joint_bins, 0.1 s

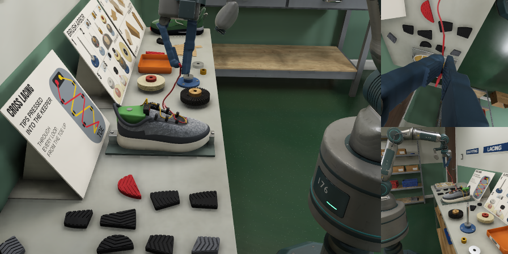R joints 15 18 81 23 74 -87, 605 -64 1166, 21 32 -92, -91 40 -7, 3. Torso joints 118. Base. Camera 849 650 1502, -29 -79 -54, -94 34 2

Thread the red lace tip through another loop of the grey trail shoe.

126 124 136 125 133 113 8 128 128 128 128
